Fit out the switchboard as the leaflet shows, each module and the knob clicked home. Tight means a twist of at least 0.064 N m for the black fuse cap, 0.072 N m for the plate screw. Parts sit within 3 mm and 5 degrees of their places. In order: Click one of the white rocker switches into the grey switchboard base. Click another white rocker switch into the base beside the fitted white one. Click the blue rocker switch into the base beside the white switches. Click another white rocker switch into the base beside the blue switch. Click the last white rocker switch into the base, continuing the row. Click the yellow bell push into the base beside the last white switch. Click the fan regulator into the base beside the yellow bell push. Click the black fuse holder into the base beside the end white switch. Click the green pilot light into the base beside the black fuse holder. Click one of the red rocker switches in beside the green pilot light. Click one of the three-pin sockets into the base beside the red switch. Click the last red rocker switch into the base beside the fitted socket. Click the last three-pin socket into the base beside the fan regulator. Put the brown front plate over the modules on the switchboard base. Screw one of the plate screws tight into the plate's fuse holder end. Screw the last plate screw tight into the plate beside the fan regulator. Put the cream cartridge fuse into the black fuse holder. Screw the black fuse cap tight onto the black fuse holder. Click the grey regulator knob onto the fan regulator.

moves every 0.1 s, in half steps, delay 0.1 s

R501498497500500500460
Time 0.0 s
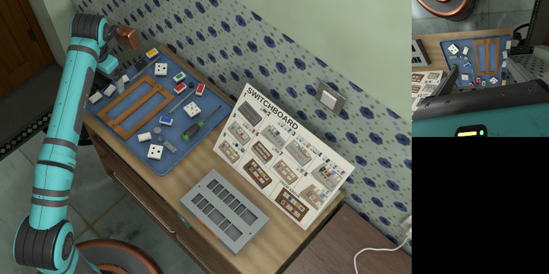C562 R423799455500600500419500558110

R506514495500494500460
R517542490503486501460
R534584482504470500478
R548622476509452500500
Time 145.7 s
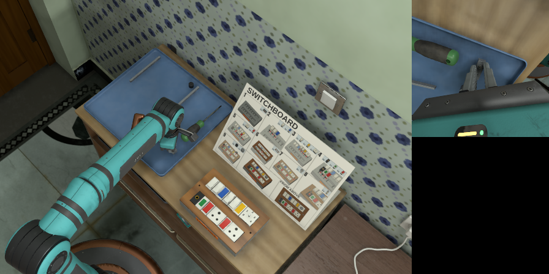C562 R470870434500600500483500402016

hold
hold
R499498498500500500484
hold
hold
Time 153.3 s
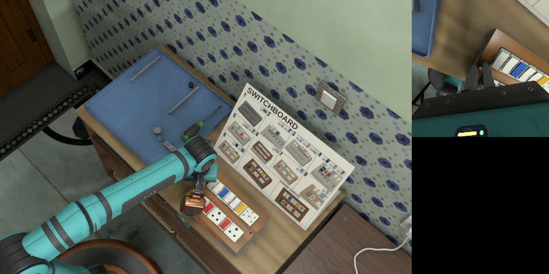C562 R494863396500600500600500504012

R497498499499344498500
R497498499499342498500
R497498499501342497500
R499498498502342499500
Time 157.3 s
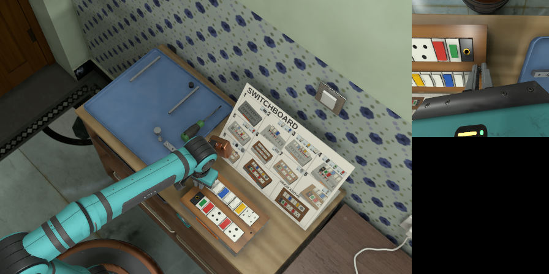C562 R494863396500600500420500560008

R497498499500658500500
R497498499500658500500
R497498499500656500500
R497498499500656500500
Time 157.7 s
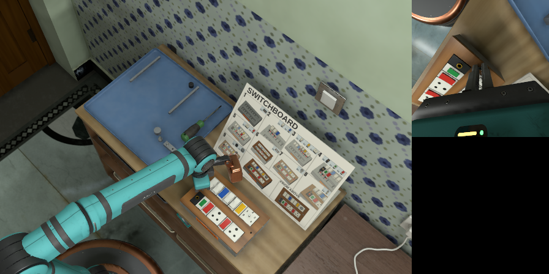C562 R494864396500600500489500599008

R497498499500656500500
R497498499500658500500
R497498499500658500500
R497498499501658502500
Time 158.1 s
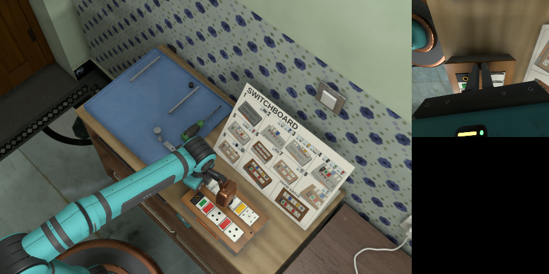C562 R494864396501600500564499577008

R497498499501658502500
R497498499501656502500
R497498499501656502500
R497498499501654502500
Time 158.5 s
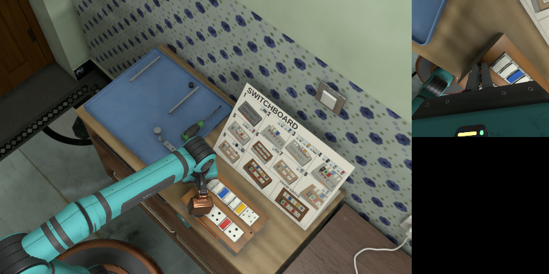C562 R494864396501600500600499505008

R497498499501622502500
hold
R497498499501536502500
hold
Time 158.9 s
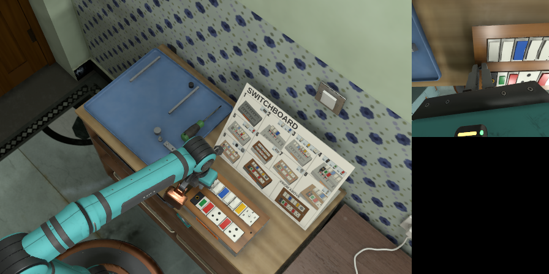C562 R494864396501600500581500441008

hold
hold
R497498499500456500510
R497498499500410500505
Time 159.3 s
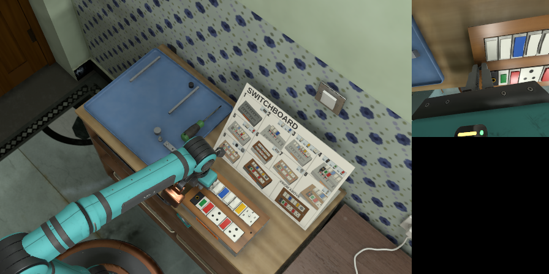C562 R494864396500600500578500437008

R499498498500368500500
R499498498500350500500
R500498500500346500500
R499496498499344498500
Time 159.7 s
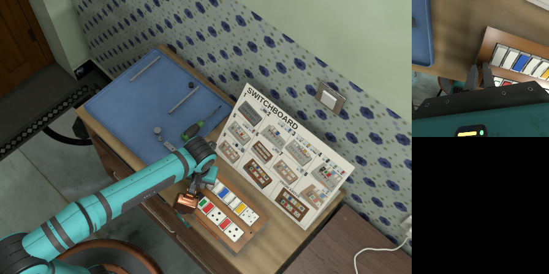C562 R494864396500600500597500474013

R497496499499344498500
R497498499499342498500
R497498499500342500500
R499498498500342500500
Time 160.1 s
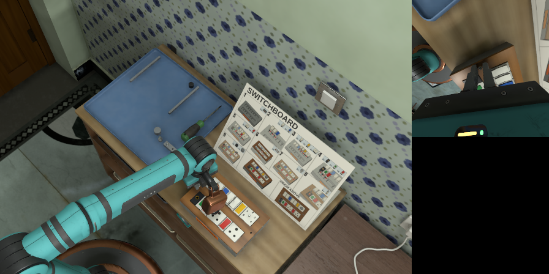C562 R494863396500600500580500560013

R499498498500344500500
R499498498502344499500
R497498499502344499500
R497498499502342499500
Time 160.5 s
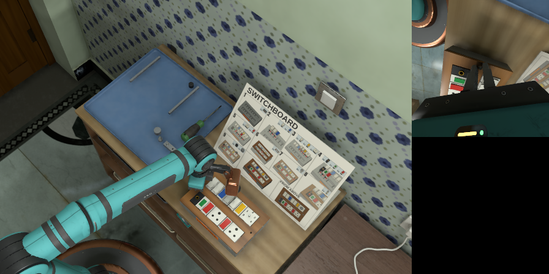C562 R494864396500600500511500599013

R499498498500342500500
R499498498500342500500
R499498498500342500500
R499498498500344500500
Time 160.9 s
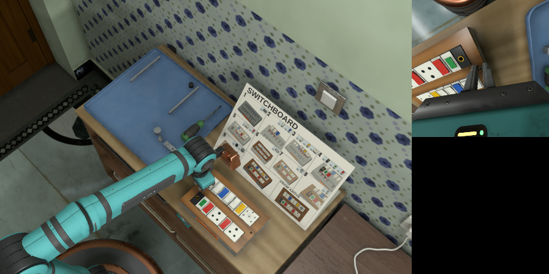C562 R494864396500600500435500576013

R497498499500344500500
R500498500500344500500
R498498501500342500500
R500498500500342500500
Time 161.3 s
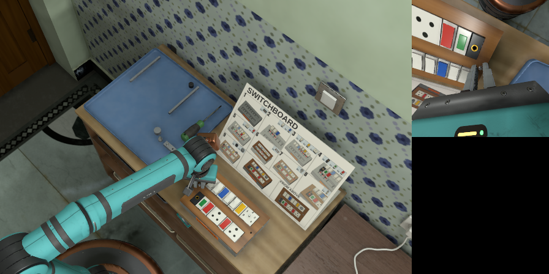C562 R494864396500600500400500506013

R499498498500342500500
R499498498500342500500
R499498498500344500500
R497498499500344500500
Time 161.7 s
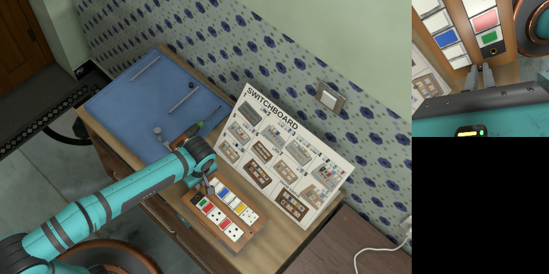C562 R494864396501600500421500439013

R497498499498344501500
R497498499498342501500
R499498498498362501500
R499498498500406500500
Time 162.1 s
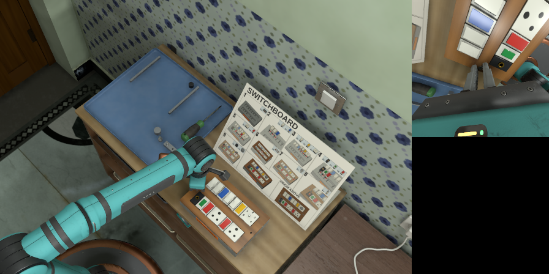C562 R494864396500600500500500400013

R499498498500470500487
R499498498500542500500
R499498498500600500500
R499498498500636500500
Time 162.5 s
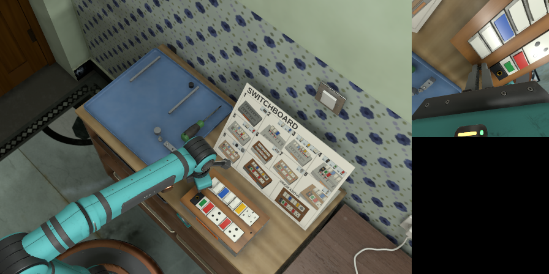C562 R494864396500600500532500405008

R499498498500650500500
R497498499500656500500
R497498499500656500500
R497498499500658500500
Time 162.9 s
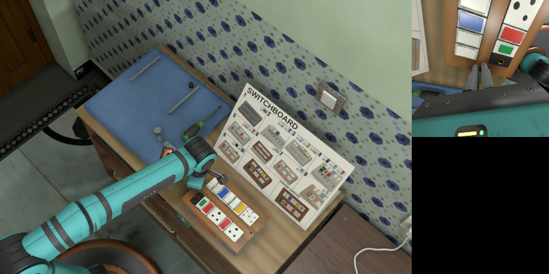C562 R494864396500600500462500408008

R499498498500656500500
R499498498500658500500
R499498498502656499500
R499498498500658500500
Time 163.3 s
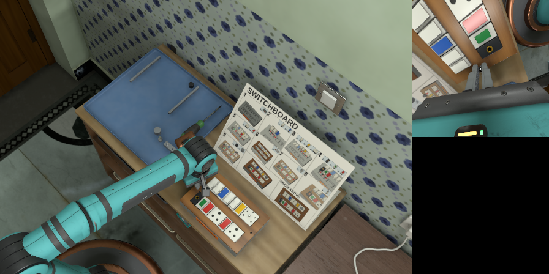C562 R494864396500600500407500464008

R499498498500656500500
R497498499500658500500
R497498499500658500500
R497498499499658498500
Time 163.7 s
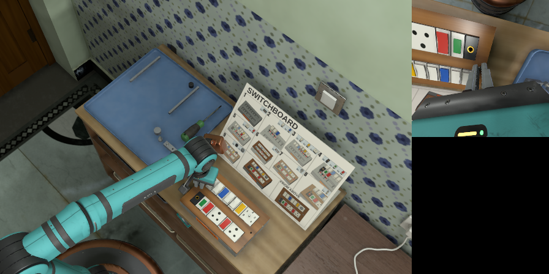C562 R494864396499600500410499543008

R499498498500656500500
R499498498500656500500
R499498498500656500500
R499498498500658500500
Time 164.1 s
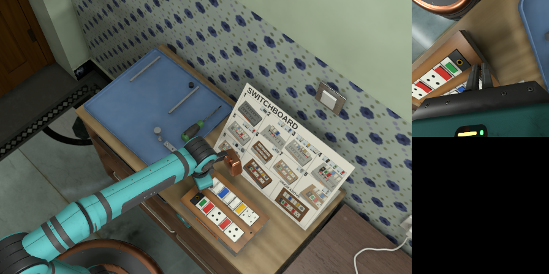C562 R494864396500600501460499592008

R497498499498658501500
R497498499498658501500
R497498499498658501500
R497498499498656501500
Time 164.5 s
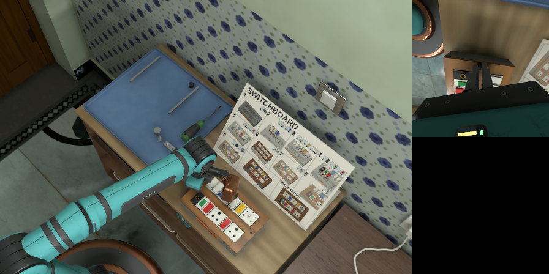C562 R494864396500600501548499588008

R499498498500656500500
R499498498500656500500
R499498498500658500500
R497498499501658502500
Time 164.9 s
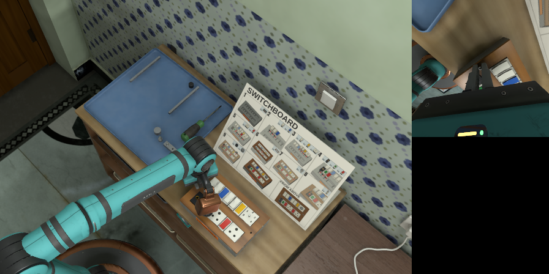C562 R494864396500600500597500526008

R497498499501654502500
R497498499501620502500
R497498499500576500500
hold
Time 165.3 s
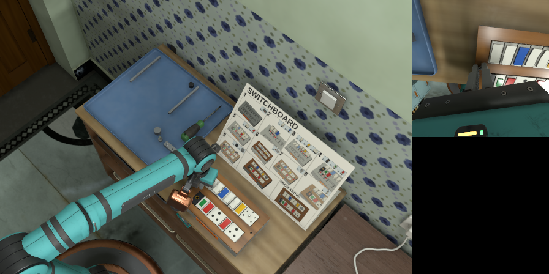C562 R494864396500600500587500450008

hold
hold
hold
R499498498500456500510
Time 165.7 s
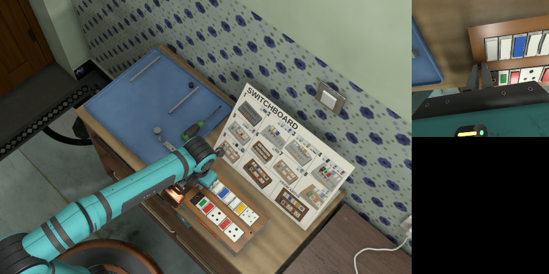C562 R494864396500600500578500437008

R499498498500410500505
R499498498500370500500
R500496500500352500500
R498496501500346500500
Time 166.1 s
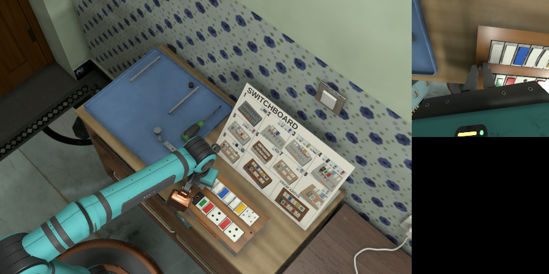C562 R494864396500600500590500457013

R497496499500344500500
R497498499500342500500
R499498498500342500500
R499498498499342498500
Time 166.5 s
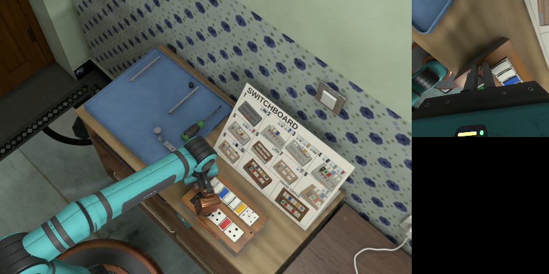C562 R494864396500600500590500543013

R499498498501342497500
R497498499502344499500
R497498499502344499500
R497498499500344500500
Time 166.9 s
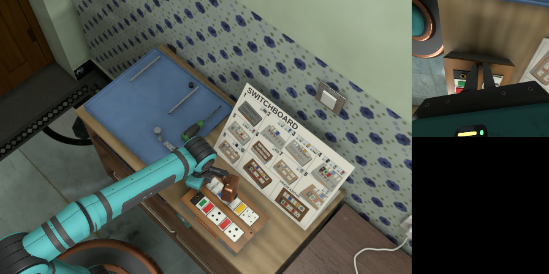C562 R494864396500600500540500592013

R499498498500342500500
R499498498500342500500
R499498498500342500500
R499498498502344499500
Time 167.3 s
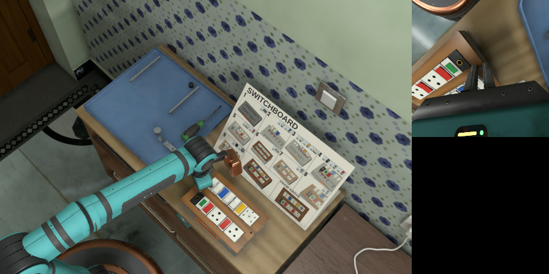C562 R494864396500600500461500592013

R497498499502344499500
R497498499500344500500
R499498498500342500500
R499498498500342500500
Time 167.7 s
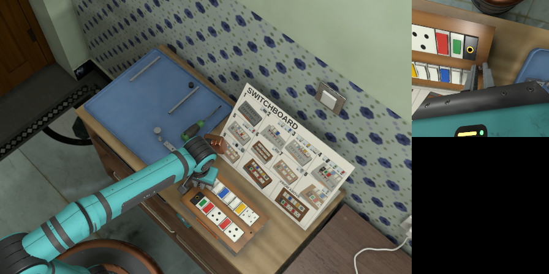C562 R494864396500600500407500536013

R499498498500342500500
R499498498500342500500
R498498501500344500500
R500498500500344500500
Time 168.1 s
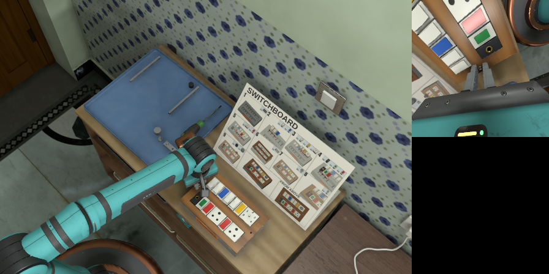C562 R494864396500600500415500447013

R500498500500344500500
R499498498500370500500
R497498499498414501487
R497498499498484501500
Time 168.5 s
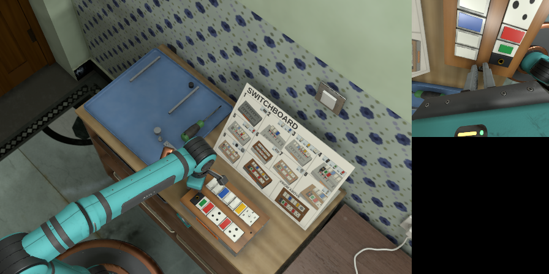C562 R494864396500600501478501402013

R497498499498556501500
R497498499500610500500
R497498499500640500500
R497498499500652500500
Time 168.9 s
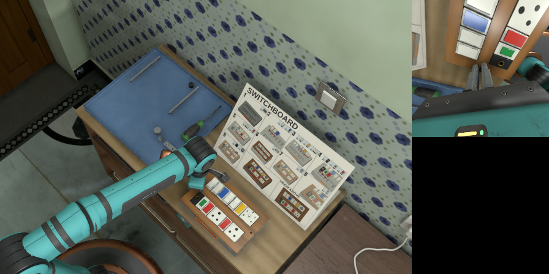C562 R494864396500600500471500404008

R497498499500656500500
R497498499502656499500
R497498499502658499500
R498498501502658499500
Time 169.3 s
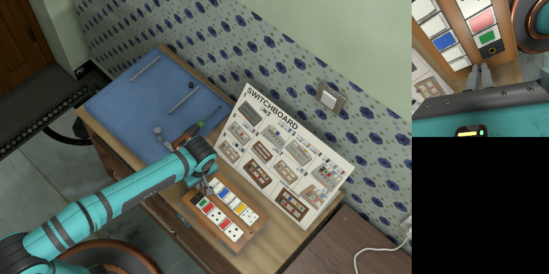C562 R494864396500600500412500453008

R498498501500658500500
R498498501500656500500
R500498500500656500500
R500498500500656500500
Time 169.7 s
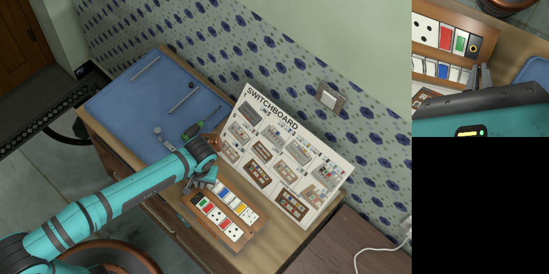C562 R494864396500600500403500522008

R500498500499658498500
R500498500499658498500
R500498500499658498500
R500498500499658498500
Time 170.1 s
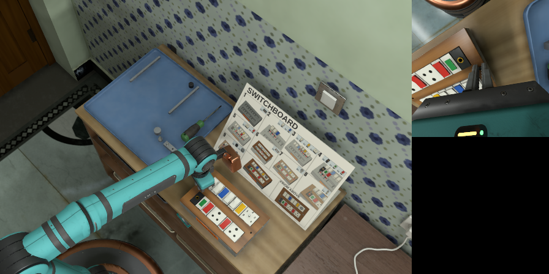C562 R494864396499600500458500591008

R499498498499656498500
R499498498499656498500
R499498498500656500500
R499498498500658500500
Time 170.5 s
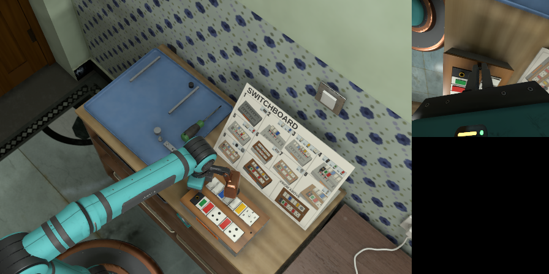C562 R494864396500600500537500593008

R499498498500658500500
R499498498500658500500
R499498498500658500500
R499498498500656500500
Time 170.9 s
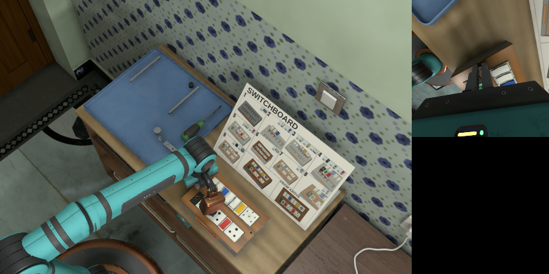C562 R494864396500600500589500546008

R499498498500656500500
R499498498501644502500
R499498498501604502500
hold
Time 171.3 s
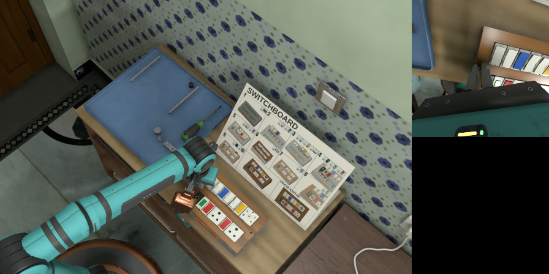C562 R494864396501600500591500459008

hold
R499498498500508500500
hold
hold
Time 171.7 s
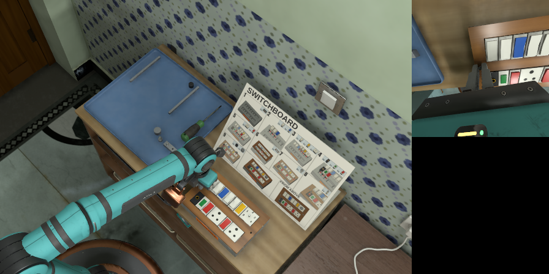C562 R494864396500600501578500437008

hold
R499498498500456500510
R499498498500410500505
R497498499500368500500
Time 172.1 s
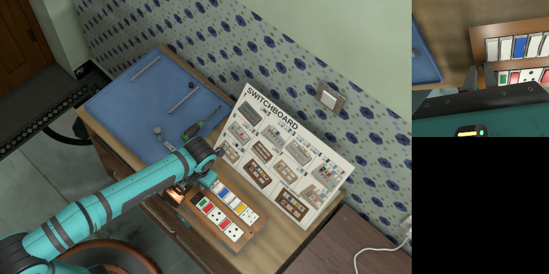C562 R494864396500600500582500443016

R497498499500352500500
R497498499499346498500
R499498498499344498500
R499498498499342498500
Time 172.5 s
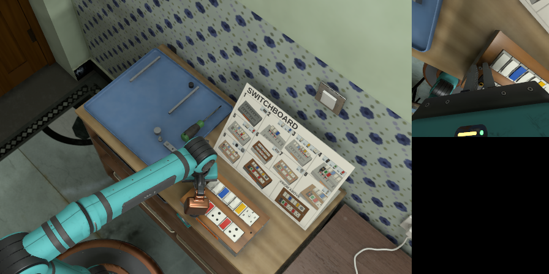C562 R494864396500600500599500514013

R499498498500342500500
R497498499500342500500
R497498499500342500500
R497496499502344499500
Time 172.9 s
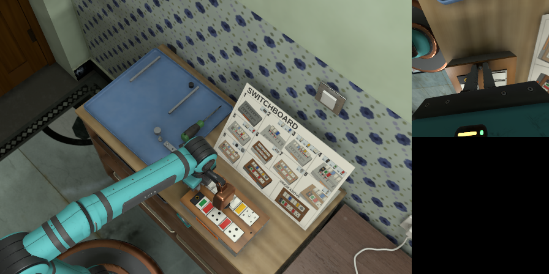C562 R494864396500600500558500582013

R497496499502344499500
R499498498502344499500
R499498498500342500500
R499498498500342500500
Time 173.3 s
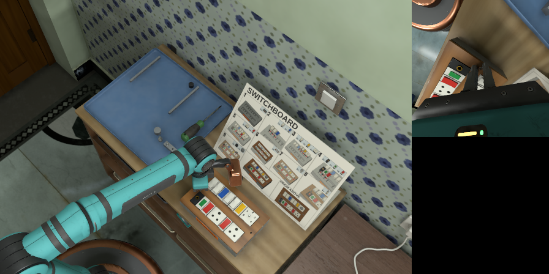C562 R494864396500600500481500598013

R500498500500342500500
R497498499502344499500
R497498499502344499500
R497498499502344499500
